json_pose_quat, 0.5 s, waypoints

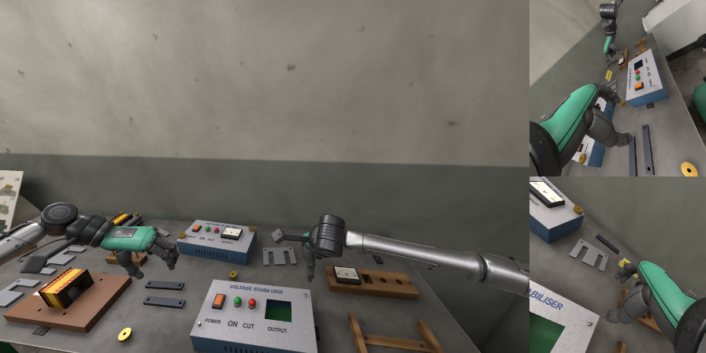R 517 -66 111, 0 0 -100, 100 0 0, 66, tips 15 6 124, 24 87 125, 6 88 126, -10 40 66, -22 40 59. L 418 327 160, 9 -23 -97, -32 92 -24, 66, tips 15 -6 125, 24 -87 125, 6 -87 125, -10 -40 66, -21 -39 59. Base. Camera 126 11 542, 92 11 -38, 12 -99 -1
{"right": {"position": [0.517, -0.066, 0.111], "rotation": [0.001, 0.706, 0.708, -0.002], "gripper": 0.066, "thumb": [0.015, 0.006, 0.124], "index": [0.024, 0.087, 0.125], "middle": [0.006, 0.088, 0.126], "ring": [-0.010, 0.040, 0.066], "little": [-0.022, 0.040, 0.059]}, "left": {"position": [0.418, 0.327, 0.160], "rotation": [0.027, -0.168, 0.978, -0.120], "gripper": 0.066, "thumb": [0.015, -0.006, 0.125], "index": [0.024, -0.087, 0.125], "middle": [0.006, -0.087, 0.125], "ring": [-0.010, -0.040, 0.066], "little": [-0.021, -0.039, 0.059]}, "base": [0.000, 0.000, 0.000]}

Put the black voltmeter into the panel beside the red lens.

{"right": {"position": [0.552, -0.182, 0.102], "rotation": [0.001, 0.707, 0.708, -0.003], "gripper": 0.067, "thumb": [0.016, 0.006, 0.124], "little": [-0.021, 0.040, 0.059]}, "left": {"position": [0.417, 0.327, 0.160], "rotation": [0.027, -0.167, 0.978, -0.119], "middle": [0.006, -0.088, 0.125]}}
